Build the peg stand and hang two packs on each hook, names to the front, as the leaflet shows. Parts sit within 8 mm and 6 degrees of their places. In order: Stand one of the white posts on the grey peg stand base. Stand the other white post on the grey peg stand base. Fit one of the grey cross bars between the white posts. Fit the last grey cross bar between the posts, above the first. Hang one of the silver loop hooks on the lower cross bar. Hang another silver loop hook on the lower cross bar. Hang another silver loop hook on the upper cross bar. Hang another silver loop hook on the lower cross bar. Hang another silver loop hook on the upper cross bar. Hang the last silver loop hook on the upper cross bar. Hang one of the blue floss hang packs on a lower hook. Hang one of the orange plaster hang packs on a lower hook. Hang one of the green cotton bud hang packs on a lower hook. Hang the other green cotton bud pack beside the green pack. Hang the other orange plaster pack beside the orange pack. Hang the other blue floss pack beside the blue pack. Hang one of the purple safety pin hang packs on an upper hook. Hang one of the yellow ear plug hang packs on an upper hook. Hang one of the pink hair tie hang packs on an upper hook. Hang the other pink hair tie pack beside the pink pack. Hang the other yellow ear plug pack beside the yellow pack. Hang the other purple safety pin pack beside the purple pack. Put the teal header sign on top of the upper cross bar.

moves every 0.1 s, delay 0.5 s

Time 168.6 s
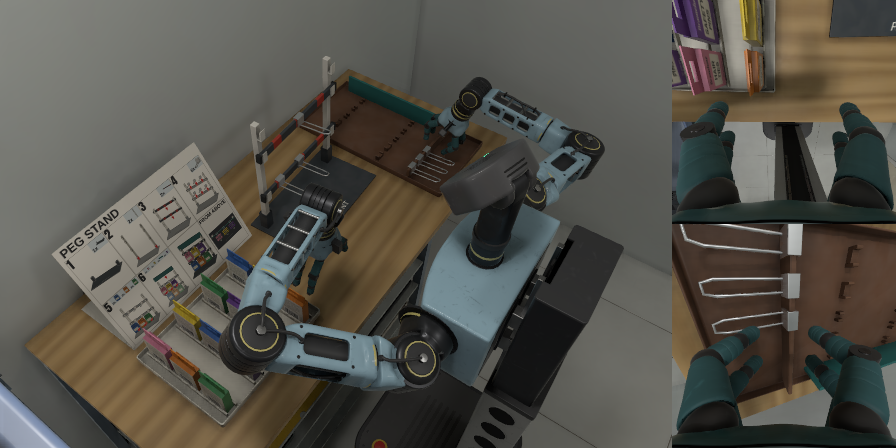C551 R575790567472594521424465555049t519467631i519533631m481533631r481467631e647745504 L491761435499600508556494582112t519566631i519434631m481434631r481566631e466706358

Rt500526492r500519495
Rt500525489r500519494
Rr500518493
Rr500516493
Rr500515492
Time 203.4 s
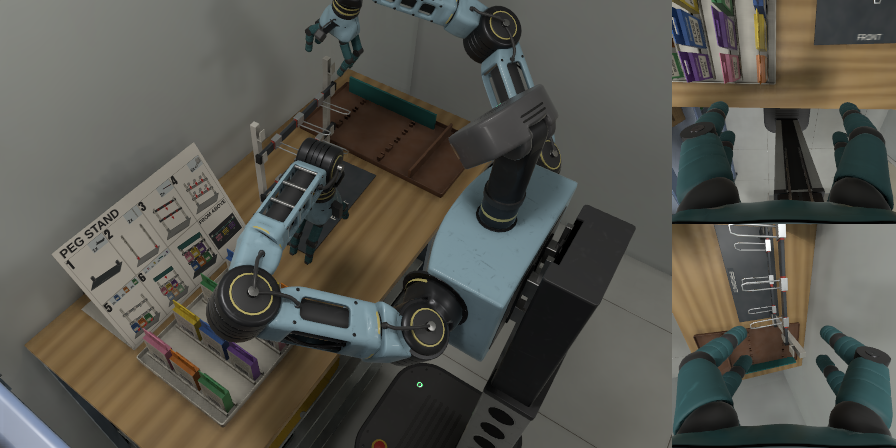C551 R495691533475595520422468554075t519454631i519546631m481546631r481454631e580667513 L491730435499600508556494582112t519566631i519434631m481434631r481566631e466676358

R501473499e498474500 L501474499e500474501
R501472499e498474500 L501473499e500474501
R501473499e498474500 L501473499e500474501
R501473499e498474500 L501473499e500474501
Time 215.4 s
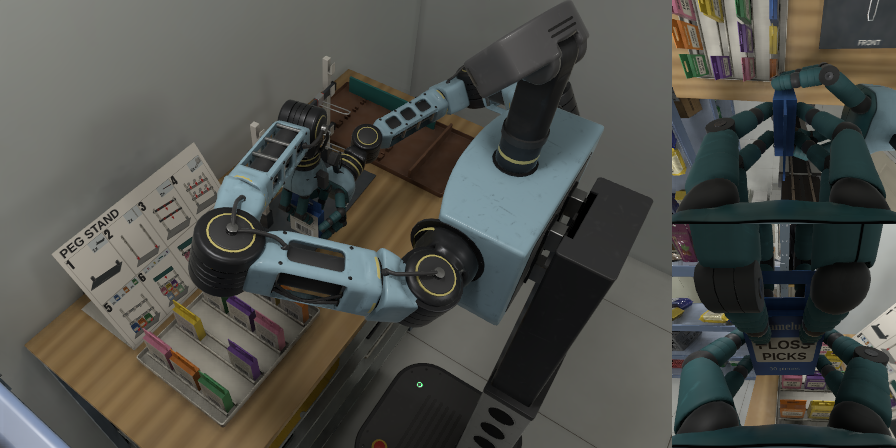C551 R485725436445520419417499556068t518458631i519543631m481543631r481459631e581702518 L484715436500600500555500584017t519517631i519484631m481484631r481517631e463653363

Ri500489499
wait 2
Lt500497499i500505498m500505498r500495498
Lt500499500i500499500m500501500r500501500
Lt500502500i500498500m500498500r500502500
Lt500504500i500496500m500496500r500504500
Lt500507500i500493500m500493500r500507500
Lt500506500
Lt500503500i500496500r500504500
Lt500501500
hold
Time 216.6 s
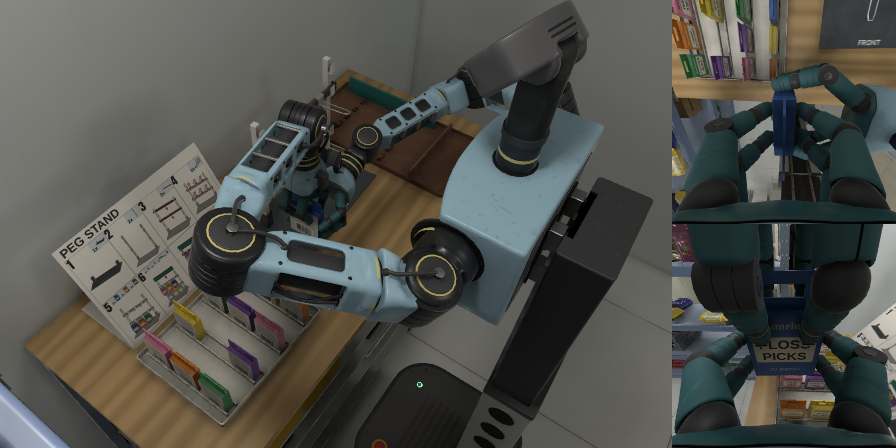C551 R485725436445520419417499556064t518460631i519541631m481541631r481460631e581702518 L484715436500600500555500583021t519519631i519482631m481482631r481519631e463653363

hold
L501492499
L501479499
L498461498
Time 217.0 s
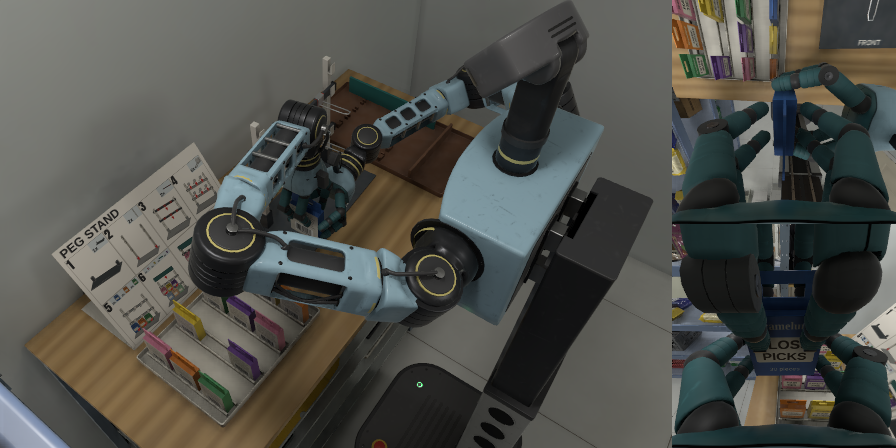C551 R485725436445520419417499556064t518460631i519541631m481541631r481460631e581702518 L484715436500600500555500584033t519524631i519476631m481476631r481525631e463653363

L494446495
R502504503501505499500 L481451486500501501500
R503512511503513498500 L464472474500502503500e503497470
R504522518505525497500 L451502465e501510461
R505530524507536496500e493452516 L447527463499502503500
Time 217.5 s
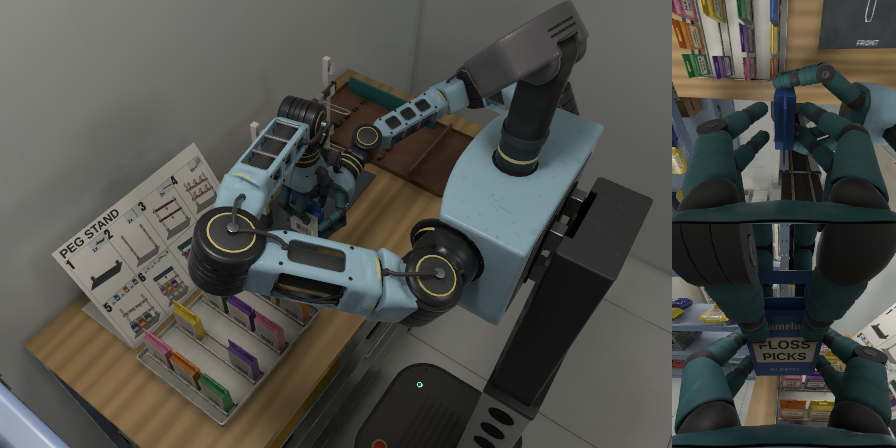C551 R485725436445520419417499556064t518460631i519541631m481541631r481460631e581702518 L484710436500600500555500584033t519524631i519476631m481475631r481525631e464651362

R507536529507545497500e481456510 L450545465499502503500
R509543536508551497500 L453556468
R511551541508554497500 L456562470500502502500
R513557542508555498500 L459565471
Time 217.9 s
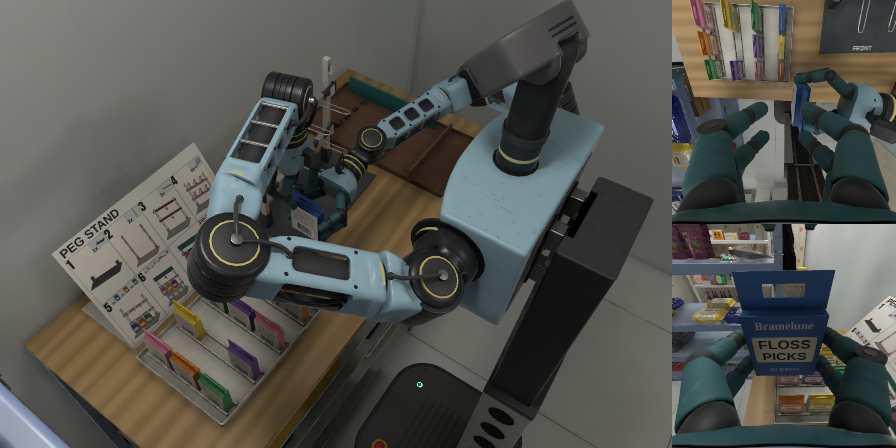C551 R485729439436523427425499566064t518460631i519541631m481541631r481460631e583699520 L474699429498600501556501583033t519525631i519476631m481475631r481525631e465649353

R513561543506554500500e482559467 L460566471500501501500
R513564544504552502500e486563460 L461567471499501500500
R511565546502546504500e491557458 L461567471
R509566549500539506500e497549461 L460567470500501500500
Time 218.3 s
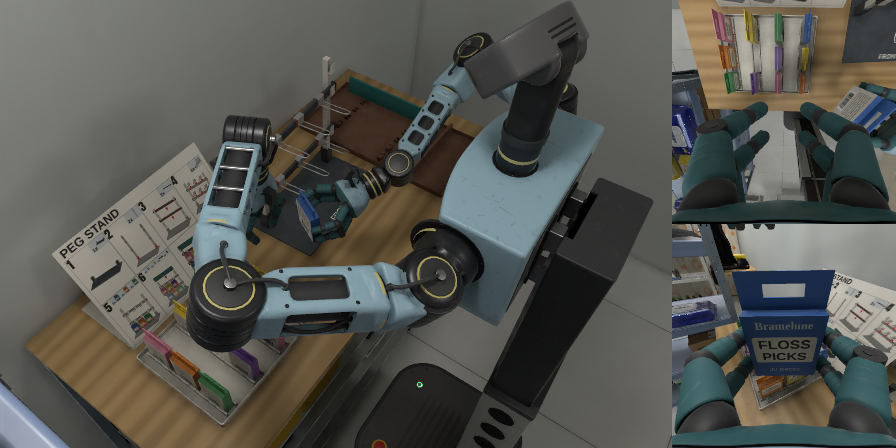C551 R486741450409529471468495595064t518460631i519541631m481541631r481460631e578691521 L458715419496600500558502582033t519525631i519476631m481475631r481525631e465658342

R506564551498530507500e500538466 L460566470500501500500
R502562554497521507500e501529473 L459564468500500500500
R499555552496513506500e500520479 L458562467500500499500
R496544545496507505500i499490500m499490500r499509500e499513485 L457559466
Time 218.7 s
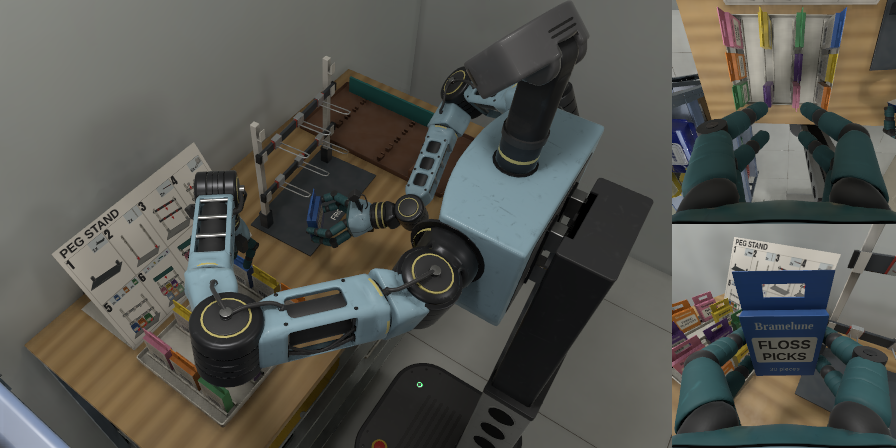C551 R488759465407529521519491598064t518460631i519541631m481541631r481460631e574705513 L446734411497600500558502581033t519525631i519476631m481475631r481525631e465665337

R496530533i499490500m499490500r499509500 L460553468500500500500
R498517519498502501500i499490500m499490500r499509500 L467543472
R500508508i499490500m499490500r499509500 L477530479500500501500
Rt501507499i499489499m499490499r499509499
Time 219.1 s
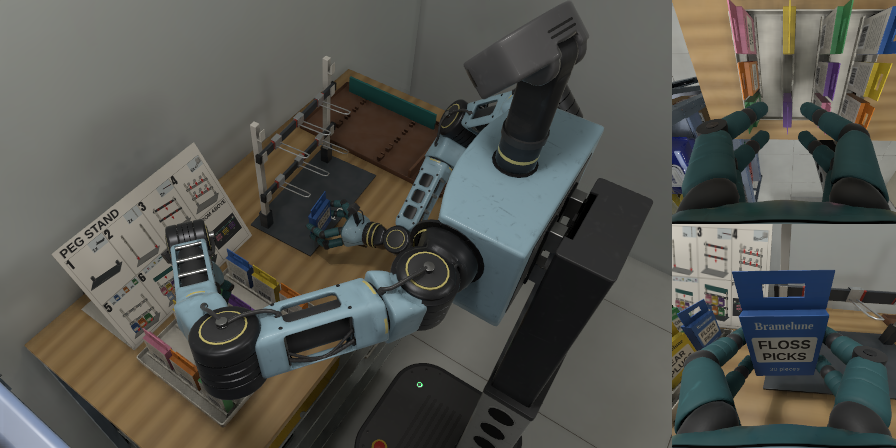C551 R490780482416522550550495586064t518460631i519541631m481541631r481460631e573719502 L432755401499600500559501581033t519525631i519476631m481475631r481525631e465672337

Ri499489499m499490499r499509499
Ri499489499m499490499r499509499
Ri499490500m499490500r499509500 L501500500
Rt500507500i499490500m499490500r499509500 L501500500
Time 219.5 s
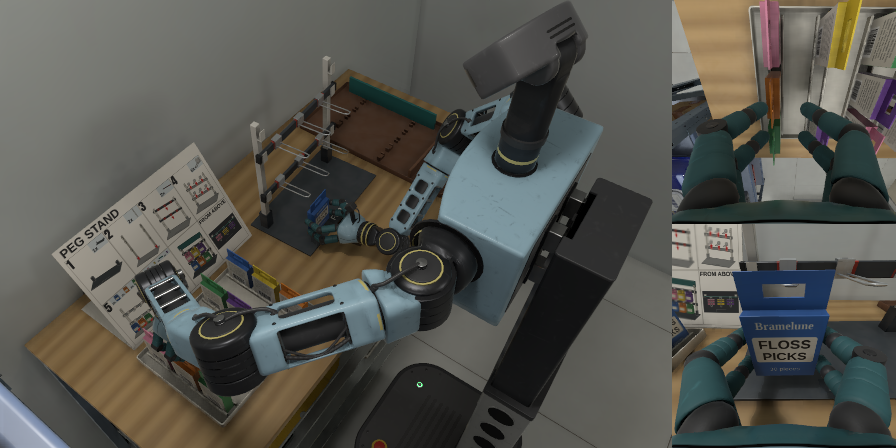C551 R488790493418520553554500584065t518460631i519541631m481541631r481460631e573723498 L418773390500600500558500581033t519525631i519476631m481475631r481525631e464680341

Ri499490500m499490500r499509500
Ri499489500m499490500r499509500
R501499501i499489499m499490499r499509499
Ri499489499m499490499r499509499
Ri499489499m499490499r499509499
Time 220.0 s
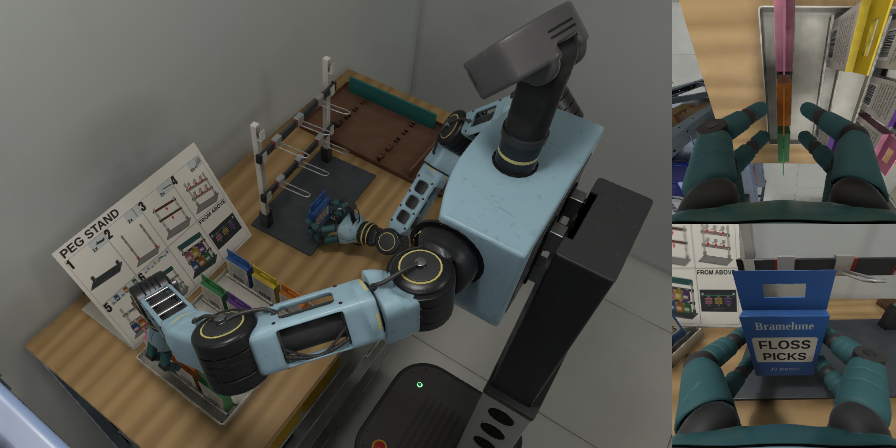C551 R488790493418521553555500584064t519460631i519541631m481541631r481460631e573723498 L417775389500600500559500581033t519525631i519476631m481475631r481525631e464681342

Ri499490500m499490500r499509500
Ri499490500m499490500r499509500
Ri499490500m499490500r499509500
Ri499489499m499490499r499509499
R501500501i499489499m499490499r499509499 L502500500
R498499505i499489499m499490499r499509499 L502508500500501499500
R494499509501499501500i499490500m499490500r499509500 L502518500
R490499512i499490500m499490500r499509500 L502526500
R488499512i499490500m499490500r499509500 L502530500
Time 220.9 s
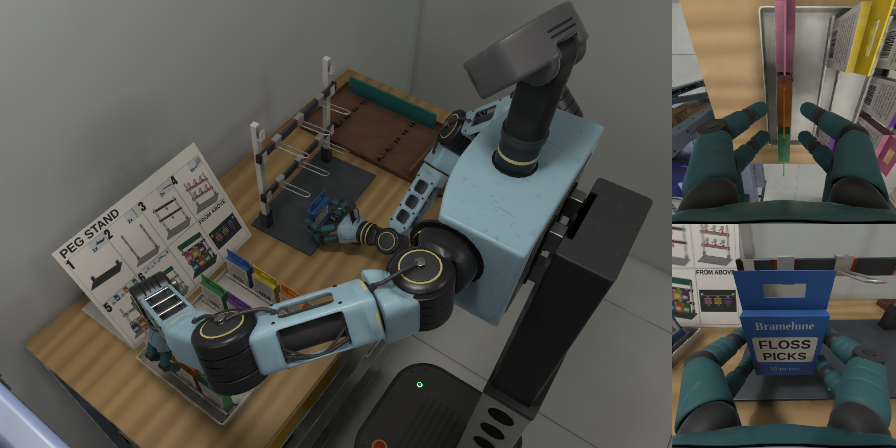C551 R488790493418521553555500584064t519460631i519541631m481541631r481460631e573723498 L417775389499600500559500581033t519525631i519476631m481475631r481525631e464681342

R487500510i499489499m499490499r499509499 L502530500
R487501509i499489499m499490499r499509499 L502527500
R485502510i499489499m499490499r499509499 L502519500
R482502511i499490500m499490500r499509500e486499490
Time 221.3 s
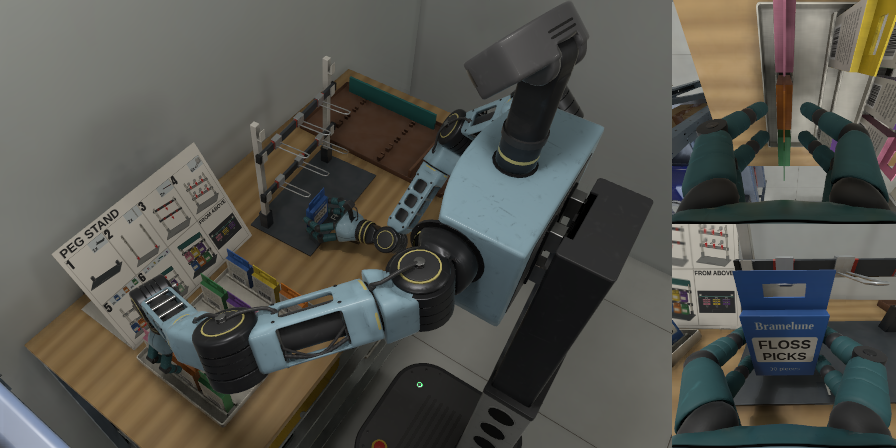C551 R487790495418520553554500584064t519460631i519541631m481541631r481460631e573723498 L417779389500600500559500581033t519525631i519476631m481475631r481525631e464682343

R479502513i499490500m499490500r499509500e483499489
R476502514i499490500m499490500r499509500
R476502515i499489499m499490499r499509499
R479501514i499489499m499490499r499509499
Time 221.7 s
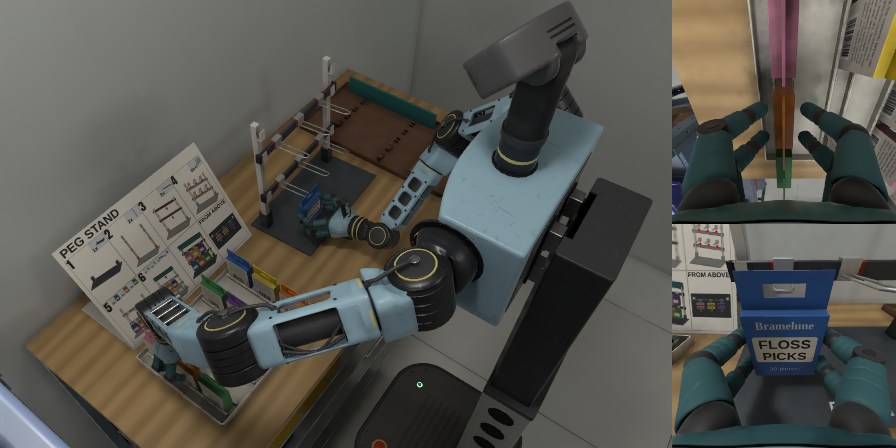C551 R482791498417520553554500584064t519460631i519541631m481541631r481460631e571722497 L417789389501600500559500581033t519525631i519476631m481475631r481525631e464688347

R486500510
Ri499490499m499490499r499509499
Ri499490500m499490500r499509500
Ri499490500m499490500r499509500
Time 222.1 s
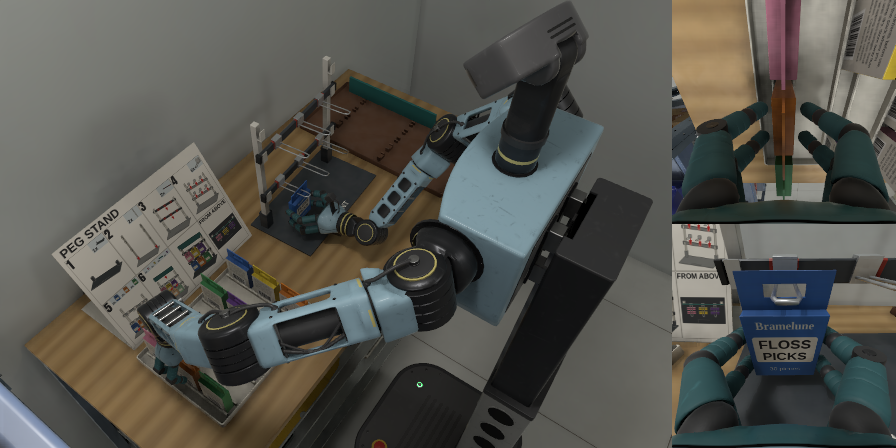C551 R473792503417519553554500584064t519460631i519541631m481541631r481460631e565722492 L417791389500600500559500581033t519525631i519476631m481475631r481525631e464689348

Ri499489500m499490500r499509500
Ri499489499m499490499r499509499
Rt500504500i499494500m499494500r499505500 Lt500495500i500505500m500506500r500494500
Rt500501500i500499500m500499500r500501500
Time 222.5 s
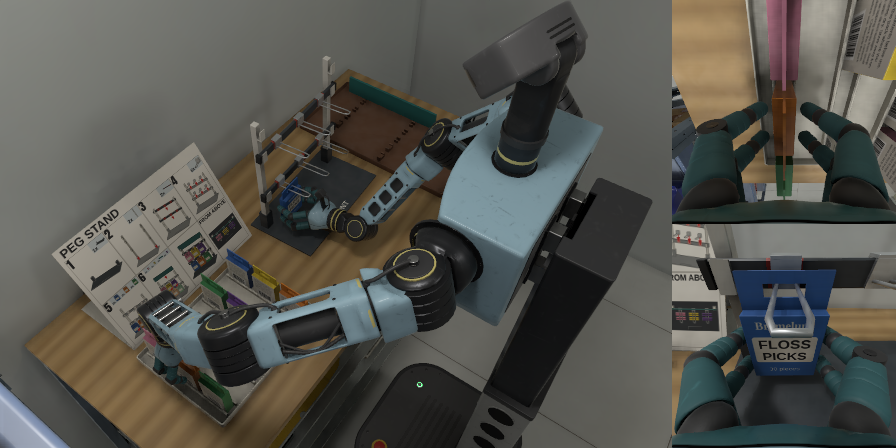C551 R469792506417520553554500584064t519460631i519541631m481541631r481460631e563723490 L417790389500600500559500581033t519525631i519476631m481475631r481525631e464689348

Rt500498500i500502500m500502500r500498500 Lt500495500i500505500m500506500r500494500
Rt500496500i500504500m500504500r500496500 Lt500495500i500505500m500506500r500494500
Rt500495500i500505500m500505500r500495500 Lt500495500i500505500m500506500r500494500
Lt500495500i500505500m500506500r500497500
Rt500497500i500501500m500501500 Lt500499499i500503498m500504498r500496498
Lt500496498i500508497m500509496r500491496
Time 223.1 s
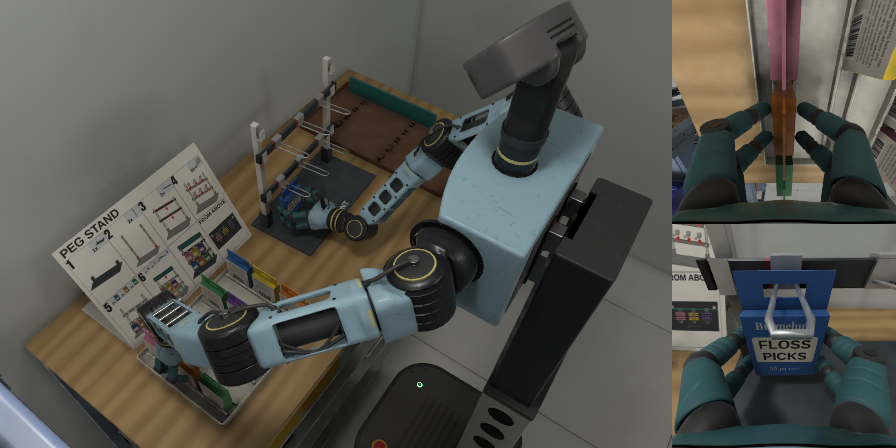C551 R469792506417520553554500584066t519460631i519542631m481542631r481459631e563723490 L417790389500600500559500581025t519520631i519479631m481480631r481520631e464689348

Lt500494497i500511496m500511495r500488495
Li500510497r500489496
hold
Rt499500500
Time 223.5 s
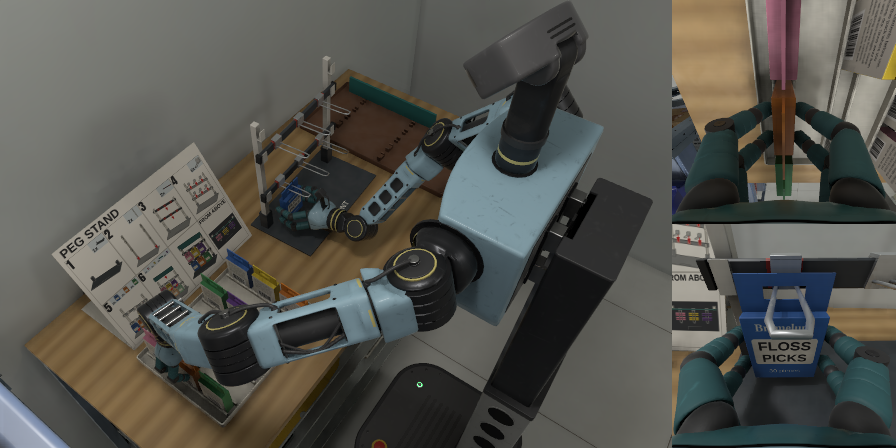C551 R469792506417520553554500584076t519455631i519547631m481547631r481455631e563723490 L417790389500600500559500581019t519517631i519482632m481483632r481518632e464689348

R506500497
R515500491
R526499483e513500513
R537497475500499500500e518499518
R544494466499496500500e522498521
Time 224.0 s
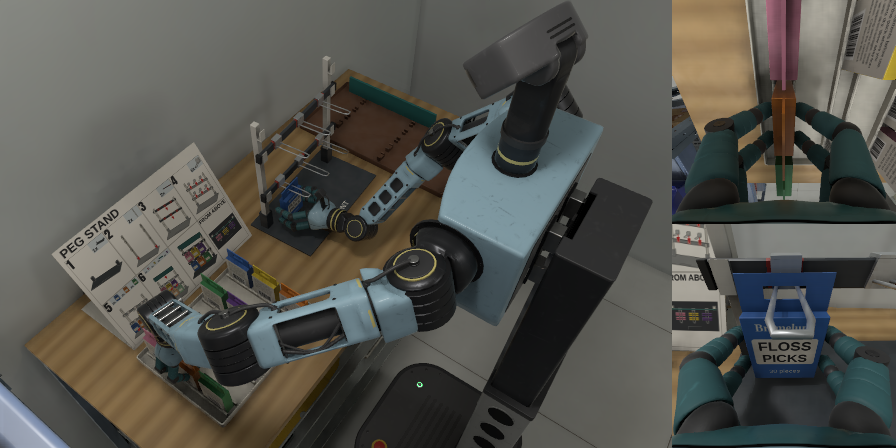C551 R469792506417520553554500584076t519454631i519546631m481546631r481454631e563723490 L417790389500600500559500581017t519516630i519483631m481484631r481517631e464689348

R548490457498492500500e527496524
R549486450497486500500e528492526 L501494501
R547480446496480500500e527487528 L501485500
R542475444497474500500e522481529 L501472500
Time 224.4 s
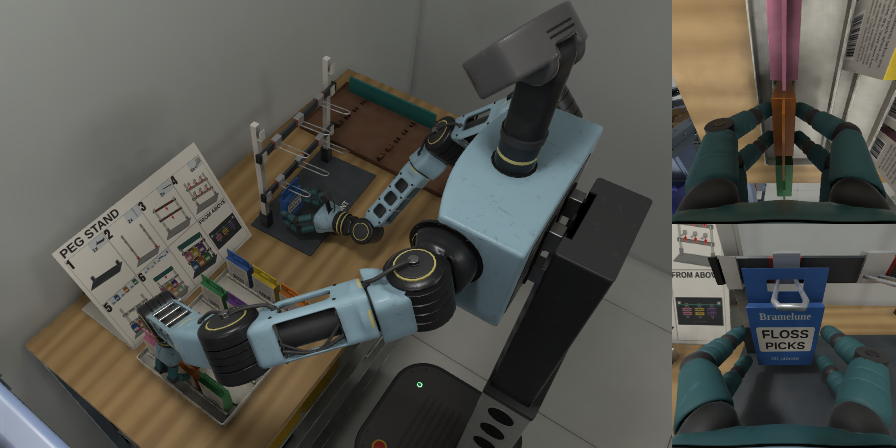C551 R476792501417520553554500584076t518454631i519546631m481546631r481454631e567723493 L417791389500600500559500581017t519516630i519483631m481484631r481517631e464689348

R534470441498468500500e524480528 L501460500
R524467439500464501500e520480525 L501448500
R514466438502464502500e518484519 L501436501
R505468443503468503500e508487512 L508432507500501499500
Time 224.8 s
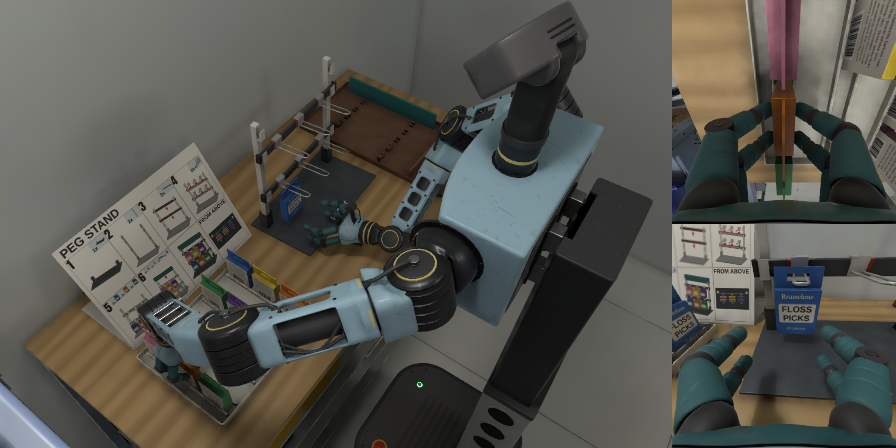C551 R489789488413522544545501589076t518454631i519546631m481546631r481454631e573721500 L417790389500600500559500581017t519516630i519483631m481484631r481517631e464689348

R500473453503475503500 L519437520501505498500
R497481466502483502500 L533449534501509497500
R498489481 L544462545502513497500e497485505
L551473551502515497500e495489513
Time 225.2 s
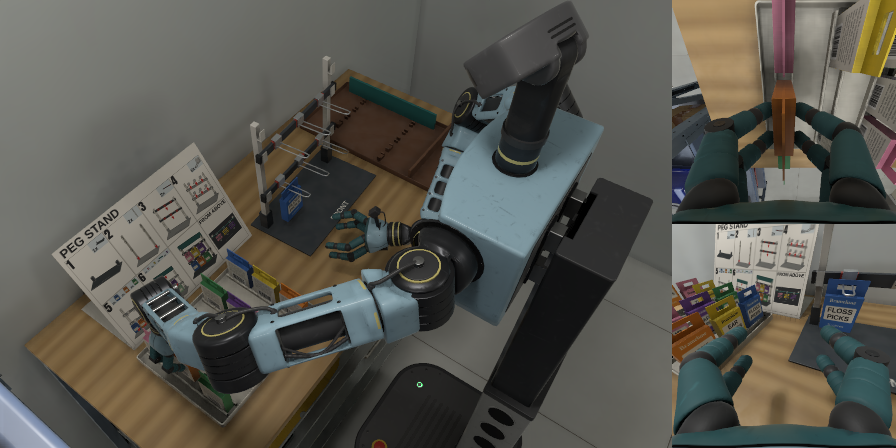C551 R500778465403523506507503600076t518454631i519546631m481546631r481454631e583714510 L417774389500600500559500581017t519516630i519483631m481484631r481517631e464680341

R501498498 L555479554502517498500e494490520
L558484555502518498500e493492524
L560488555502518498500
L560493554502519499500
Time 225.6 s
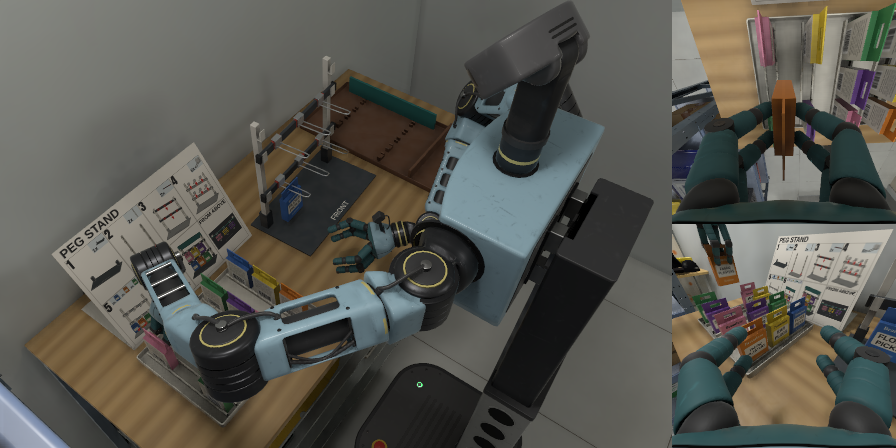C551 R499771452404522485485500599076t518454631i519546631m481546631r481454631e582712512 L425756398502600502566498575017t519516630i519483631m481484631r481517631e465673337

L561497553502519499500
L562501552501520500500
L563505551500520501500
L562511549500521502500e500504557
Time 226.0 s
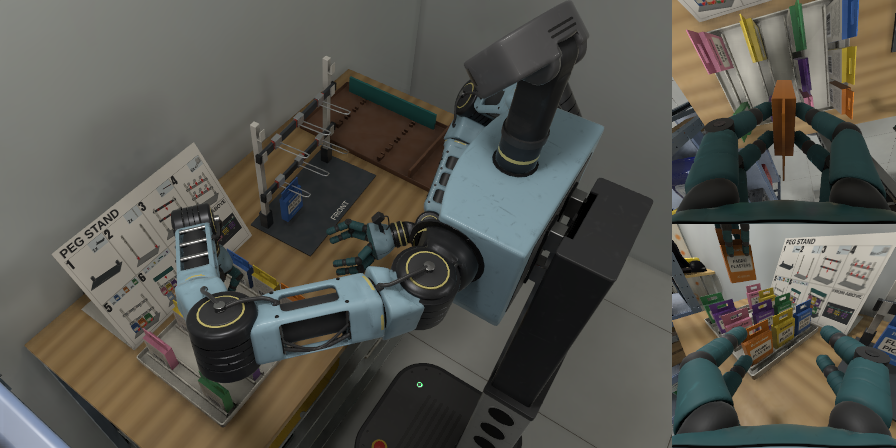C551 R499771451404521484483500599076t518454631i519546631m481546631r481454631e582712512 L443750416504600503579495561017t519516630i519483631m481484631r481517631e463670344

L561518545499521503500e504506560
L555524537499519503500
L544526527499515502500
L530522516499511501500
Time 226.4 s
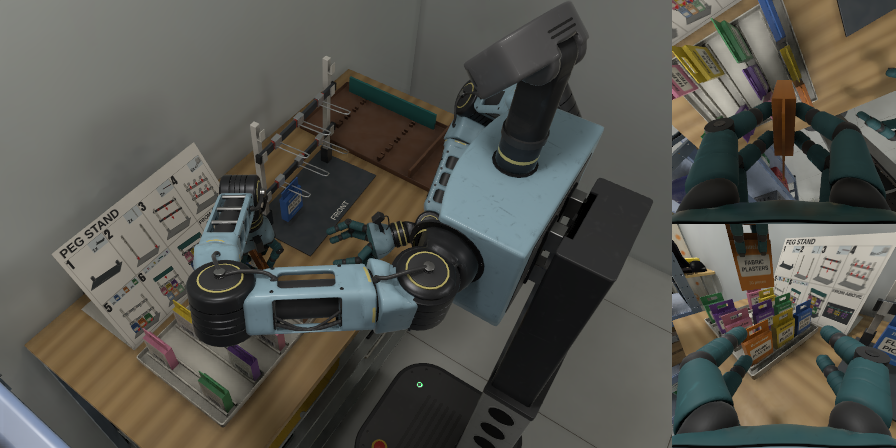C551 R499771451404521484483500599076t518454631i519546631m481546631r481454631e582712512 L463750433504600503591495542017t519516630i519483631m481484631r481517631e461671359

L517513507
L507506502
hold
hold
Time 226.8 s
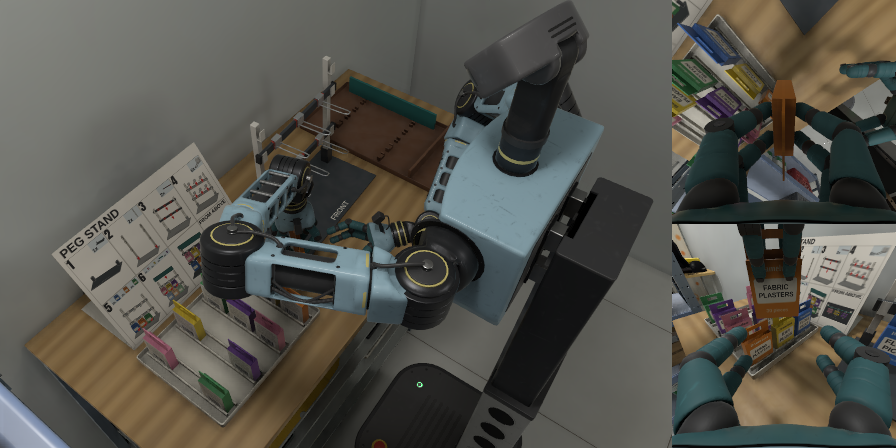C551 R500771451404521484483500599076t518454631i519546631m481546631r481454631e582712512 L481757447501600500598499521017t519516630i519483631m481484631r481517631e462673377

hold
hold
hold
hold
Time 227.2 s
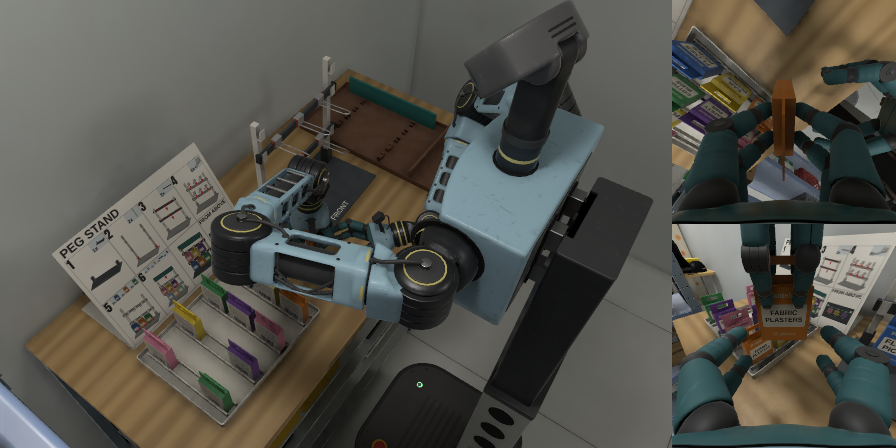C551 R500771451404521484483500599076t518454631i519546631m481546631r481454631e582712512 L485760449501600499599499516017t519516630i519483631m481484631r481517631e464675381

L500499498
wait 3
R490498498t500498500i500502500m500502500r500498500
R480496496501499499500
R473496495
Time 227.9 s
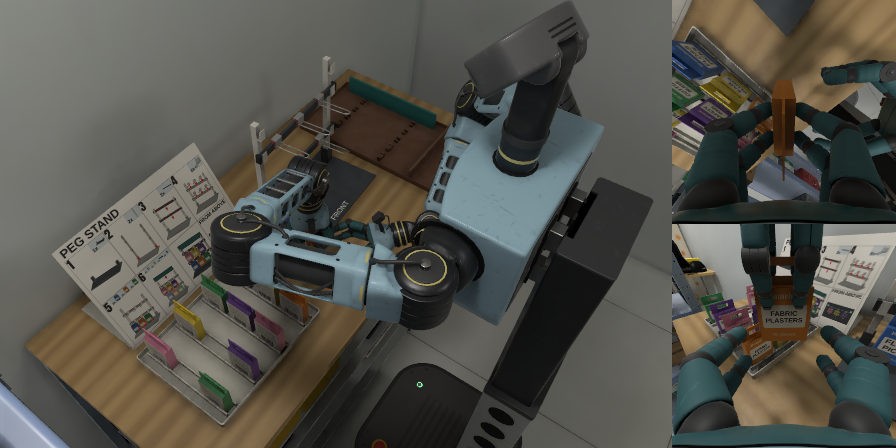C551 R500771451404521484483500599076t518454631i519546631m481546631r481454631e582712512 L485760449501600500599499516017t519516630i519483631m481484631r481517631e463675381

R472497494
R473498495
R477498495e482500493
R485499497
R493499498
